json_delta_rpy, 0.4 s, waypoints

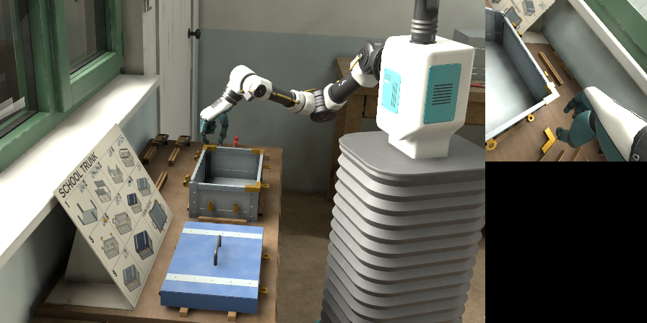R 471 -391 132, -2 -2 -100, 100 8 -2, 19, tips 15 23 124, 15 71 126, 6 43 74, -10 40 66, -22 39 60. Base. Camera 876 1268 765, -27 -88 -38, -96 28 4

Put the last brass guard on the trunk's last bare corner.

{"arm": {"position": {"x": -14.9, "y": -17.6, "z": -38.1}, "rotation": {"roll": 1.1, "pitch": -0.8, "yaw": -25.4}, "thumb": {"thumb_x": 0.1, "thumb_y": -0.1, "thumb_z": 0.0}, "index": {"index_x": -0.1, "index_y": -0.3, "index_z": 0.0}, "middle": {"middle_x": -0.1, "middle_y": 0.0, "middle_z": 0.1}, "ring": {"ring_x": -0.1, "ring_y": -0.3, "ring_z": -0.7}, "little": {"little_x": 0.2, "little_y": 0.0, "little_z": 0.1}}}
